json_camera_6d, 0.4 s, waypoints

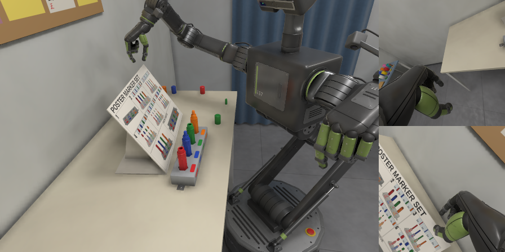R -206 -273 997, 6 86 52, -95 21 -23, 14, tips 15 27 124, 15 67 126, 7 43 74, -9 40 66, -21 39 59. L 259 54 433, 9 84 54, 93 -26 27, 27, tips 15 -17 125, 15 -75 125, 6 -44 74, -10 -41 66, -21 -39 59. Base. Camera 599, -8 -84 -53
{"right": {"position": [-0.206, -0.273, 0.997], "rotation": [0.305, 0.476, -0.825, -0.951, 0.206, -0.233], "gripper": 0.014, "thumb": [0.015, 0.027, 0.124], "index": [0.015, 0.067, 0.126], "middle": [0.007, 0.043, 0.074], "ring": [-0.009, 0.040, 0.066], "little": [-0.021, 0.039, 0.059]}, "left": {"position": [0.259, 0.054, 0.433], "rotation": [-0.367, -0.474, 0.801, 0.926, -0.265, 0.268], "gripper": 0.027, "thumb": [0.015, -0.017, 0.125], "index": [0.015, -0.075, 0.125], "middle": [0.006, -0.044, 0.074], "ring": [-0.010, -0.041, 0.066], "little": [-0.021, -0.039, 0.059]}, "base": [0.000, 0.000, 0.000]}

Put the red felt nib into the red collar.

{"right": {"position": [-0.263, -0.324, 1.091], "rotation": [0.172, 0.514, -0.840, -0.983, 0.147, -0.111], "gripper": 0.014, "thumb": [0.015, 0.026, 0.124], "index": [0.015, 0.067, 0.126], "middle": [0.007, 0.044, 0.074], "ring": [-0.010, 0.040, 0.065], "little": [-0.021, 0.039, 0.059]}, "left": {"position": [0.259, 0.054, 0.433], "rotation": [-0.367, -0.474, 0.800, 0.926, -0.266, 0.267], "gripper": 0.027, "thumb": [0.015, -0.017, 0.125], "index": [0.015, -0.076, 0.125], "middle": [0.006, -0.044, 0.074], "ring": [-0.010, -0.041, 0.065], "little": [-0.021, -0.039, 0.059]}, "base": [0.000, 0.000, 0.000]}
